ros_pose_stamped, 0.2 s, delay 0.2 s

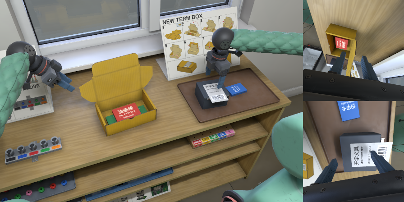R 683 -145 114, 0 0 -100, -100 -6 0, 86. L 750 465 210, 3 -57 -82, 100 9 -2, 40. Base. Camera -72 435 901, 65 -24 -72, -34 -94 1
right_pose: {position: {x: 0.6829, y: -0.1451, z: 0.1142}, orientation: {x: -0.727, y: 0.686, z: 0.000, w: 0.001}}
right_gripper: {position: 0.0861}
left_pose: {position: {x: 0.7501, y: 0.4648, z: 0.2095}, orientation: {x: 0.642, y: 0.706, z: -0.209, w: 0.213}}
left_gripper: {position: 0.0403}
base: {forward: 0.0000, left: 0.0000, turn_left: 0.000}

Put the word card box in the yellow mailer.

right_pose: {position: {x: 0.6795, y: -0.2591, z: 0.1151}, orientation: {x: -0.721, y: 0.692, z: 0.001, w: -0.003}}
left_pose: {position: {x: 0.7500, y: 0.4646, z: 0.2095}, orientation: {x: 0.642, y: 0.707, z: -0.209, w: 0.213}}
